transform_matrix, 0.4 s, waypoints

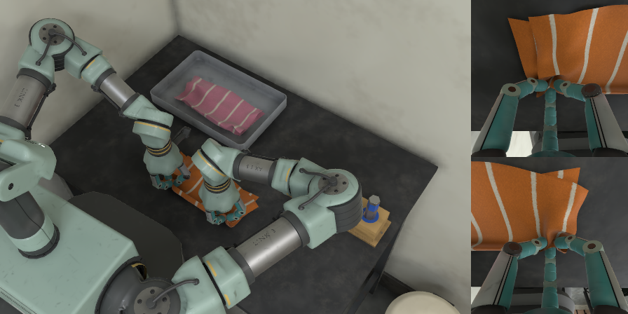R 377 -96 18, 0 0 -100, -57 -82 0, 7, tips 0 -13 146, 15 10 142, -2 3 146. L 391 76 17, 0 0 -100, 42 -91 0, 6, tips 0 16 145, 12 -5 143, -3 0 143. Base. Camera -114 -519 1153, 47 35 -81, 54 -84 -5
right matrix: 0.823 -0.568 -0.001 0.377 -0.568 -0.823 0.002 -0.096 -0.003 -0.001 -1.000 0.018; gripper: 0.007; thumb: 0.000 -0.013 0.146; index: 0.015 0.010 0.142; middle: -0.002 0.003 0.146
left matrix: 0.906 0.423 0.003 0.391 0.423 -0.906 -0.002 0.076 0.002 0.003 -1.000 0.017; gripper: 0.006; thumb: 0.000 0.016 0.145; index: 0.012 -0.005 0.143; middle: -0.003 0.000 0.143
base: 0.000 0.000 0.000

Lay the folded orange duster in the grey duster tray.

right matrix: 0.818 -0.575 -0.001 0.387 -0.575 -0.818 -0.009 -0.098 0.005 0.008 -1.000 0.052; gripper: 0.005; thumb: 0.000 0.003 0.138; index: 0.008 0.004 0.138; middle: 0.017 -0.010 0.132
left matrix: 0.910 0.415 -0.006 0.401 0.415 -0.910 0.003 0.074 -0.004 -0.005 -1.000 0.053; gripper: 0.000; thumb: 0.000 0.005 0.139; index: 0.002 -0.001 0.137; middle: 0.011 0.007 0.134
